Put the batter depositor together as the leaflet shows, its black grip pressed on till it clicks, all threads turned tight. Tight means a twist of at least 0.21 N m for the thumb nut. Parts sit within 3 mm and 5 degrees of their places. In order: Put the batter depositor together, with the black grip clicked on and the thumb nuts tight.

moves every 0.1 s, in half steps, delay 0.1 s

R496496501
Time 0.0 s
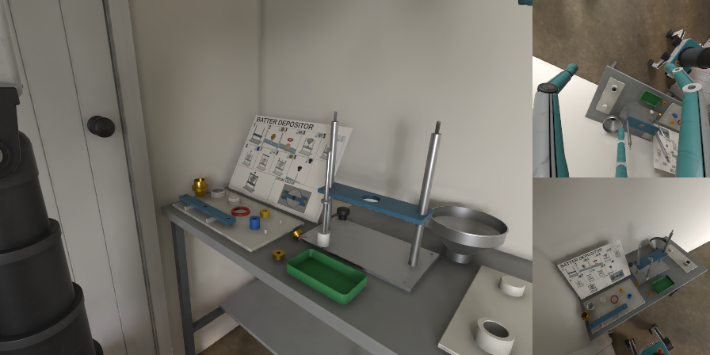C519 R565487308500600500434500575175t500404700i583548700m417548700e499432246

B500499504
B500497516
B500493531
B501490545
B501488557
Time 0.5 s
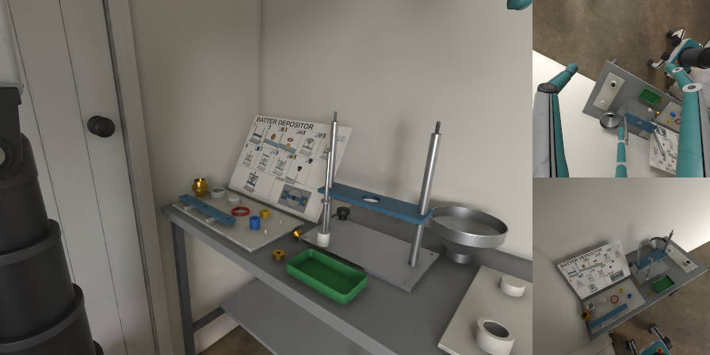C519 R569486320500600500428500569175t500404700i583548700m417548700e509432253

B501486565
B502485570
B502485571
B502486568
B501488561
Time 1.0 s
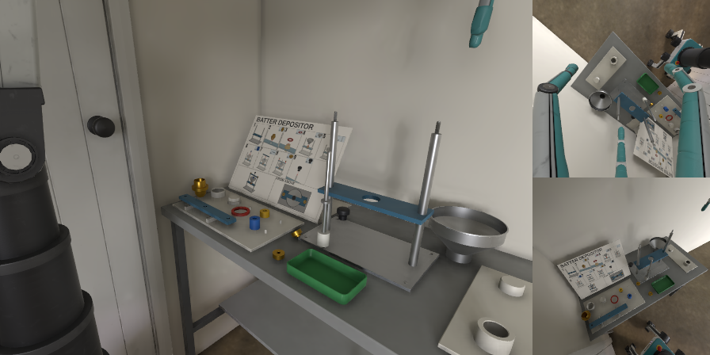C519 R579487359500600500413500549175t500404700i583548700m417548700e538432279

B501490551
B501492539
B501495524
hold
R496496497
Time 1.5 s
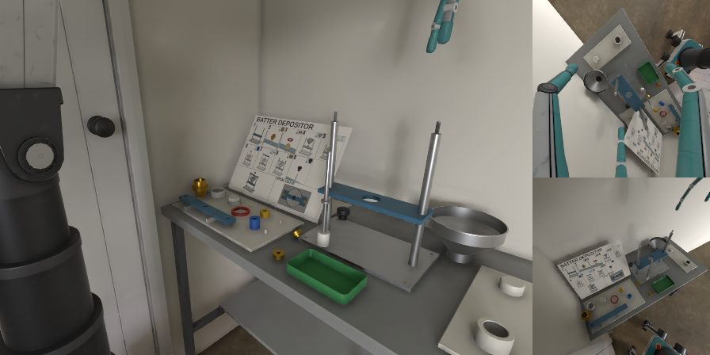C519 R580487379500600500407500538175t500404700i583548700m417548700e548432294

hold
hold
hold
R498498500
R496500501
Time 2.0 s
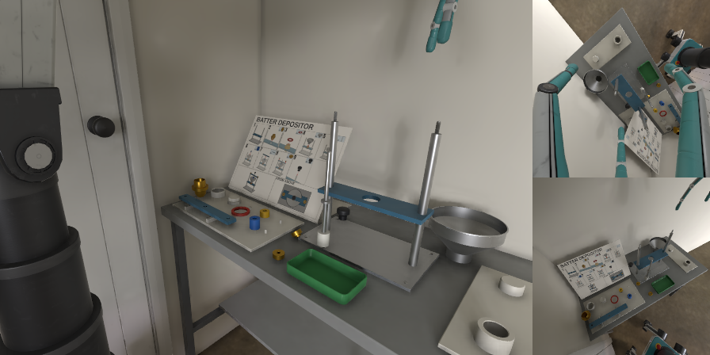C519 R580487378500600500407500538175t500404700i583548700m417548700e548432293

R492504509502498502500
R487514518506496503500e505518505
R480522531507494505500e510530512
R474528544511492508500e513542516
R465534561512490510500e518548527
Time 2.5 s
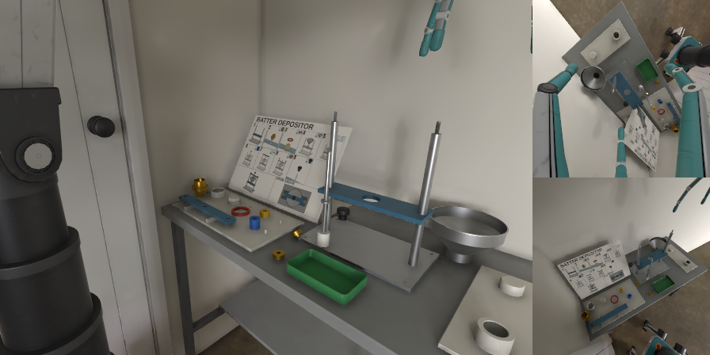C519 R577490382497600503406496535175t500404700i583548700m417548700e550436295

R454538577514488511500e522554536
R443538594514484511500
R431534610516480511500
R420528622519476509500e524554571
R406520634519472507500e522548583
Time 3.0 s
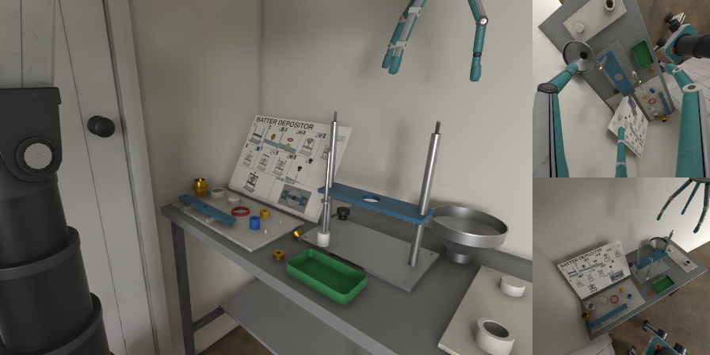C519 R566498402488599513404486523175t500404700i583548700m417548700e554449306

R391510642519470507500e520538595
R366502646515468509500e517530613
R342494641509466510500e514514634
R325484635503464509500e508498645
R315476619499462506500e499482648
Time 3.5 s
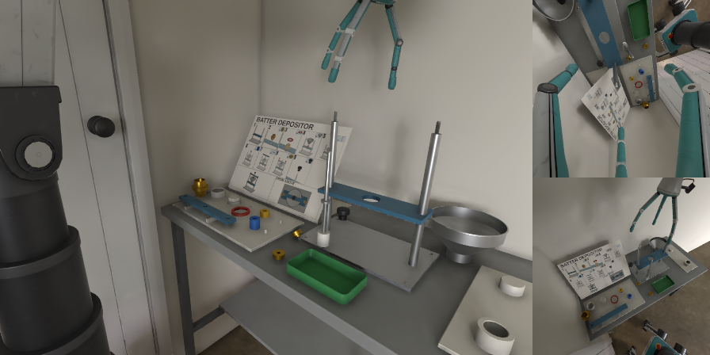C519 R539499431479596517402478500175t500404700i583548700m417548700e558454331

R317468601496462499500e489466648
R324462582495464493500e482450639
R335462565494466489500
R352464550492470485500e466430618
R368466536493474481500e462422603
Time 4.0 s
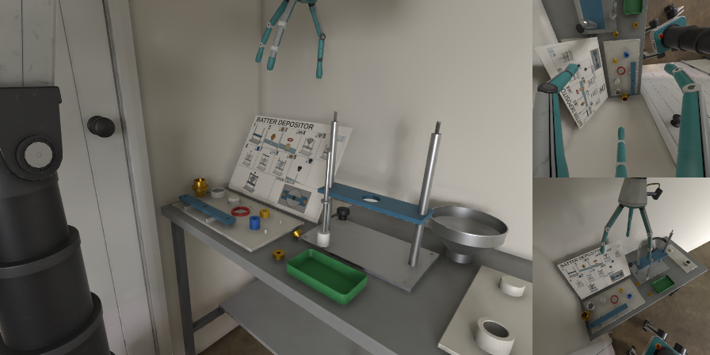C519 R504493448480598507405482476175t500404700i583548700m417548700e553446361

R386468525493478479500e459414588
R404472514493480479500e457420576
R423478509495484479500e460426558
R440482504495488481500e464436545
R455486502497490483500e470448533
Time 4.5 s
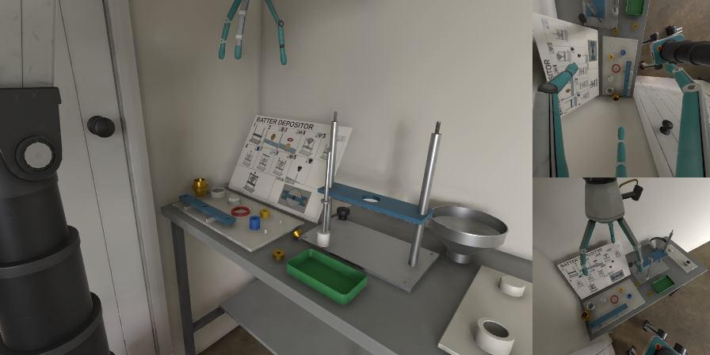C519 R487488451494600501407495464175t500404700i583548700m417548700e544429377

R467488501498494487500e478464523
R480492499499496492500e485478514
R488494498
hold
hold
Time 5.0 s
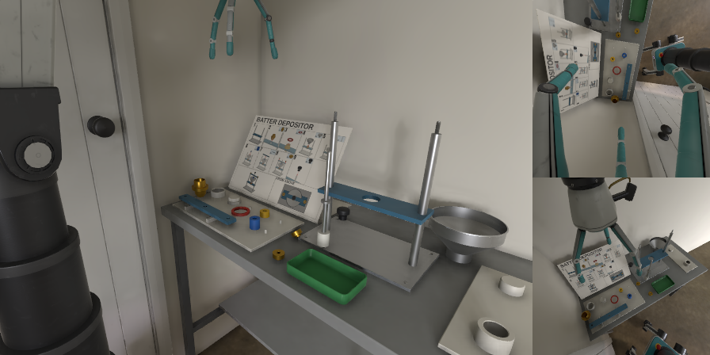C519 R483487451500600500408500461175t500404700i583548700m417548700e541424381

hold
hold
hold
R494496499
R492496499
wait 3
R486512510500504500500t500501500i499500500m501500500
R475530526500510500500t500507500i494497500m506497500
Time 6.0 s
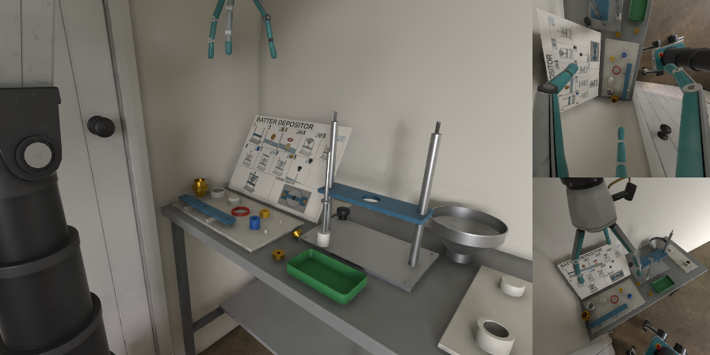C519 R482487451500600500408500461175t500404700i583548700m417548700e540423382

R459564548502524502500t500512500i490494500m510494500
R446590568504540503500t500511500i490494500m510494500
R436612576503550505500t500511500i491494500m509494500e462548567
R434620580505556505500t500511500i490494500m509494500e456550570
R434624578505558505500t500511500i491495500m509495500
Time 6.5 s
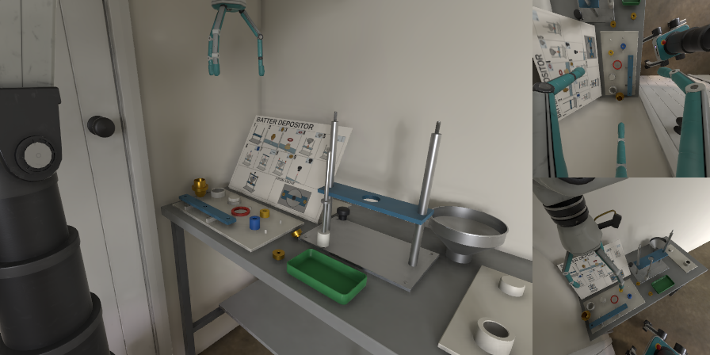C519 R474502463498600501402498483147t500420700i569540700m431540700e533431394

R434626576505558507500t500511500i490495500m510495500
R435628574505558507500t500511500i490495500m510495500
R437632572505558507500t500511500i490494500m510495500
R440636565505558507500t500511500i490494500m510494500
R442640555505558507500t500511500i490494500m510494500e446584546
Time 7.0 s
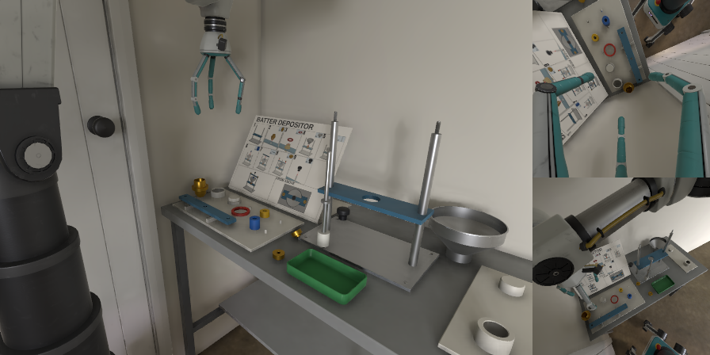C519 R461528479495600504403494523111t500439700i553531700m446531700e522445407

R443644547503558509500t500511500i490494500m510494500e445586539
R446646544503558509500t500512500i490494500m510494500e444588533
R446646546503558509500t500512500i490494500m510494500e438594528
R445642547503556509500t500512500i490494500m510494500e428596528
R452626545503544507500t500501500i496498500m504497500e432584521
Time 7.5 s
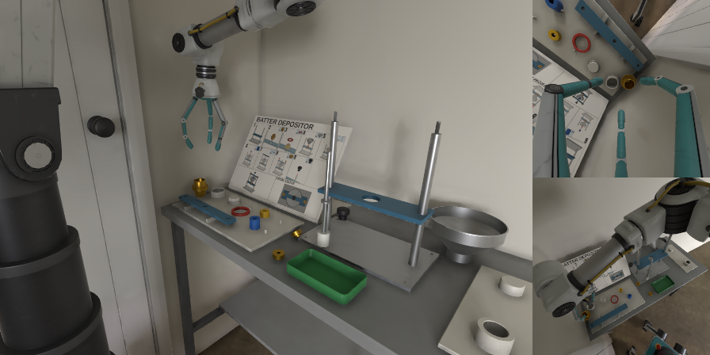C519 R450558489492599507420489560074t500458700i538522700m462522700e509463415

R459606538503530505500t500509498i488493498m511493498
R473582526504518503500t500503500i498499500m502499500
R484560513t500505500i497498500m503498500
R491536505t500509499i488493498m513493498
R494516501502500500500t500501500i499500500m501500500
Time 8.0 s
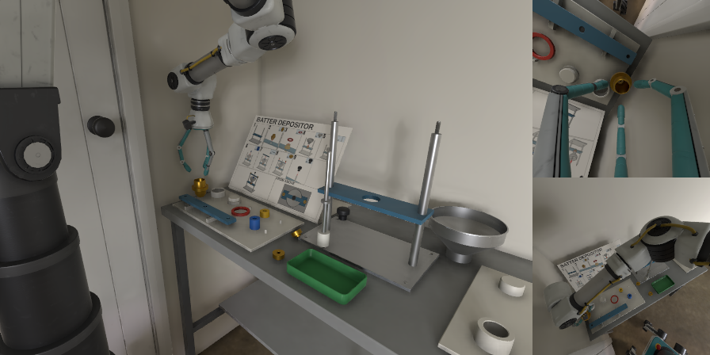C519 R443577495491599509433487573056t500466699i530517699m470517699e499474417

Ri502501500
hold
hold
Rt500499500
hold
R498500500
